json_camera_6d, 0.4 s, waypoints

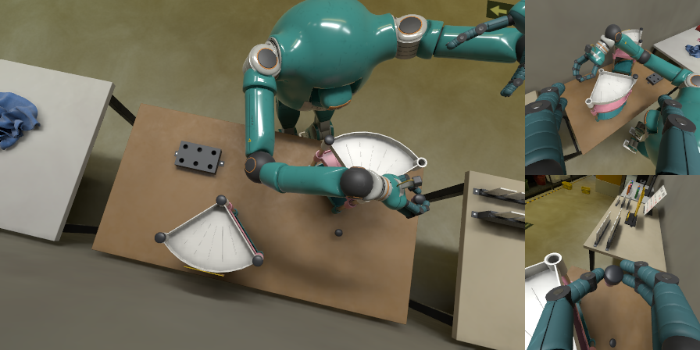R 409 60 784, 85 18 49, 6 90 -43, 22, tips 0 -20 146, 12 19 146, -12 21 147. L 463 -231 632, -60 66 45, -67 -72 17, 126, tips 0 75 145, 12 -74 147, -12 -74 147. Base. Camera 1208, -1 -22 -98
{"right": {"position": [0.409, 0.060, 0.784], "rotation": [0.522, -0.396, -0.755, 0.061, 0.900, -0.431], "gripper": 0.022, "thumb": [0.000, -0.020, 0.146], "index": [0.012, 0.019, 0.146], "middle": [-0.012, 0.021, 0.147]}, "left": {"position": [0.463, -0.231, 0.632], "rotation": [-0.437, 0.202, -0.877, -0.670, -0.723, 0.167], "gripper": 0.126, "thumb": [0.000, 0.075, 0.145], "index": [0.012, -0.074, 0.147], "middle": [-0.012, -0.074, 0.147]}, "base": [0.000, 0.000, 0.000]}

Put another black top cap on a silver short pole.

{"right": {"position": [0.445, -0.052, 0.783], "rotation": [0.514, -0.411, -0.752, 0.097, 0.900, -0.425], "gripper": 0.019, "thumb": [0.000, -0.018, 0.145], "index": [0.012, 0.018, 0.146], "middle": [-0.012, 0.017, 0.146]}, "left": {"position": [0.463, -0.231, 0.632], "rotation": [-0.437, 0.202, -0.877, -0.670, -0.723, 0.167], "gripper": 0.126, "thumb": [0.000, 0.075, 0.145], "index": [0.012, -0.074, 0.147], "middle": [-0.012, -0.074, 0.147]}, "base": [0.000, 0.000, 0.000]}
